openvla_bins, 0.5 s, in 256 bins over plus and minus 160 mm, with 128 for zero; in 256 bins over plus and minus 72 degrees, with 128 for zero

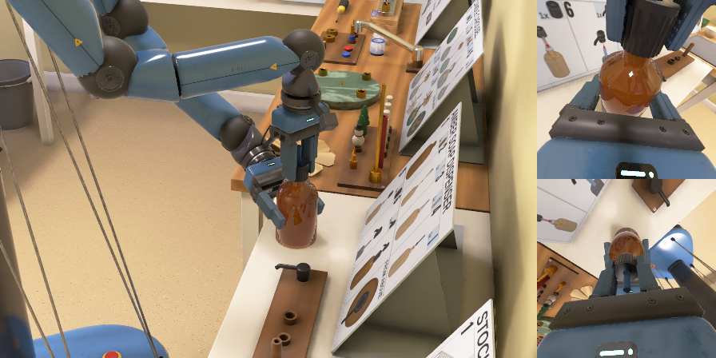R 54 -19 1369, -1 86 51, -76 32 -56, 36. L 56 63 1411, 53 69 -49, -83 28 -49, 80. Base. Camera 831, 1 -86 -51

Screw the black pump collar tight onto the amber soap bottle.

128 128 128 127 217 181 84 128 128 128 128 128 128 190 128 128 128
